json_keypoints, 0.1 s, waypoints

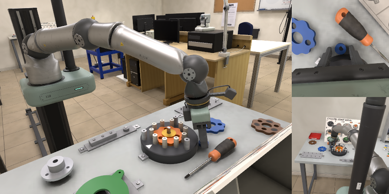R 743 295 21, 11 13 -99, 72 -69 -1, 44. Base. Camera 1055 -118 389, -76 51 -40, 58 81 -6
{"arm": {"points": [729.0, 280.0, 139.4, 719.9, 317.3, 21.3, 765.7, 273.1, 21.0]}, "base": [0.0, 0.0, 0.000]}

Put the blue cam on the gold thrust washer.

{"arm": {"points": [728.5, 279.7, 134.3, 734.2, 303.4, 16.2, 751.2, 286.9, 16.1]}, "base": [0.5, 0.0, 0.000]}
